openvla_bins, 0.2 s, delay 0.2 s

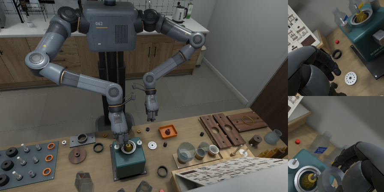R -104 191 763, -9 73 68, 26 67 -69, 51, tips 17 13 123, 27 80 125, 6 80 124, -14 43 56. L 28 118 959, -7 74 67, -26 -66 70, 36, tips 16 -21 124, 26 -73 125, 6 -73 125, -13 -40 66. Base. Camera 915, 8 -73 -68

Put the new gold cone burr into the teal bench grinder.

130 129 128 128 128 128 97 128 128 128 128 128 128 128 128 128 128 128 128 126 152 157 128 128 128 95 128 128 128 128 128 128 128 128 128 128 128 128 128 128 128
